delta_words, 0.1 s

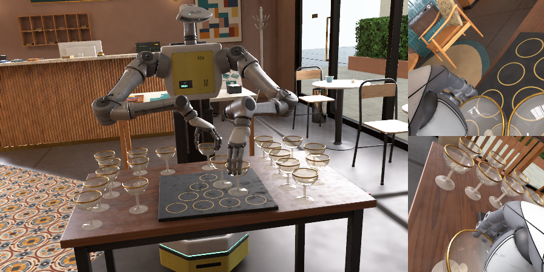R -14 504 1598, 0 100 0, 95 0 -30, 80, tips 11 5 134, 26 100 136, 6 103 135, -11 97 131. L 93 488 1286, 0 100 0, 31 0 95, 103, tips 9 9 133, 25 -110 136, 7 -110 135, -11 -111 131. Base. Camera 609, -2 27 96, 100 6 0

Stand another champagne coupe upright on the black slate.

R right 1 up 3 close 15t500522499i498487501m500491500r500496500 L up 1 tipaway 0 close 1t500499501i500500500m500500500r500500500 B500500500
